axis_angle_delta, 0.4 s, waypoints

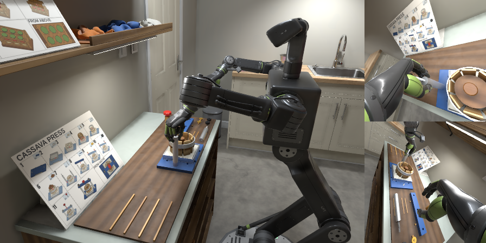R 392 -332 243, 17 22 -96, 56 78 27, 40, tips 15 19 124, 23 75 125, 7 75 125, -10 40 66, -21 40 59. L 466 104 168, -1 0 -100, -83 -56 1, 16, tips 16 -28 124, 23 -59 125, 5 -59 125, -10 -40 62, -21 -40 55. Base. Camera 161 1078 699, 25 -88 -40, -96 -27 0

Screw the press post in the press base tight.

right position: 0.0 0.0 0.0; gripper: 4.0; thumb: 0.0 0.0 0.0; index: 0.0 0.1 0.0; ring: 0.0 0.0 0.0; little: 0.0 0.0 -0.1
left position: 0.0 -0.1 0.0; rotation: -0.01 0.00 -1.00 48.7; gripper: 0.1; thumb: 0.1 -2.9 -1.1; index: -0.2 1.5 -0.6; middle: 0.0 1.5 -0.7; ring: 0.0 0.0 -0.4; little: 0.0 0.0 -0.3
base: 0.0 0.0 0.0
